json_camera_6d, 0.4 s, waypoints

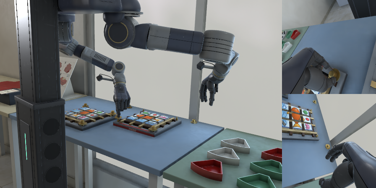R 296 30 1293, -2 97 22, -23 -22 95, 50, tips 15 14 125, 24 78 125, 7 79 126, -10 40 66, -21 39 60. L -112 100 1451, -2 97 22, -23 -22 95, 5, tips 15 -32 125, 16 -60 126, 6 -45 64, -10 -42 57, -22 -41 52. Base. Camera 491, 2 -97 -23
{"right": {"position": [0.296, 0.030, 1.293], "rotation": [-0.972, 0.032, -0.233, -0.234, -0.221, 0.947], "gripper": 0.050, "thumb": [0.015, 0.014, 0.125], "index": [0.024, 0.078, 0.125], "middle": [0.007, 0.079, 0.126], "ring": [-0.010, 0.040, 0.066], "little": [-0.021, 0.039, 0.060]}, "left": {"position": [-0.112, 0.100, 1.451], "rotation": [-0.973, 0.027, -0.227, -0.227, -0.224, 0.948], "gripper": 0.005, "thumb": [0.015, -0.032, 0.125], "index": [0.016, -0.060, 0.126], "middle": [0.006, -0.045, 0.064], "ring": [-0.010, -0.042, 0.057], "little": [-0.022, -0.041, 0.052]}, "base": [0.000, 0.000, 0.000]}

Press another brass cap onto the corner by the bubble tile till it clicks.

{"right": {"position": [0.296, 0.030, 1.293], "rotation": [-0.971, 0.033, -0.235, -0.236, -0.231, 0.944], "gripper": 0.050, "thumb": [0.014, 0.014, 0.125], "index": [0.024, 0.079, 0.125], "middle": [0.007, 0.079, 0.126], "ring": [-0.010, 0.040, 0.066], "little": [-0.021, 0.039, 0.060]}, "left": {"position": [-0.111, 0.099, 1.450], "rotation": [-0.976, 0.023, -0.216, -0.216, -0.225, 0.950], "gripper": 0.000, "thumb": [0.016, -0.038, 0.123], "index": [0.017, -0.054, 0.124], "middle": [0.006, -0.044, 0.066], "ring": [-0.010, -0.041, 0.057], "little": [-0.021, -0.041, 0.052]}, "base": [0.000, 0.000, 0.001]}
